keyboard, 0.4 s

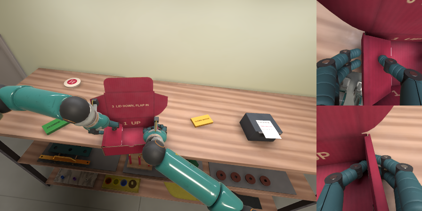R 18 554 418, 3 57 82, 100 -3 -1, 3, tips 0 -9 144, 12 10 146, -12 11 146. L -180 514 376, 10 91 41, 99 -14 6, 31, tips 0 25 146, 12 -23 147, -12 -23 147. Base. Camera 578, 4 70 71, 100 -6 0

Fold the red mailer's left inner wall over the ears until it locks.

R> x2 L> a2 f21 w10 i11 q3 j6 x2 index 0 2 0 middle 0 3 0
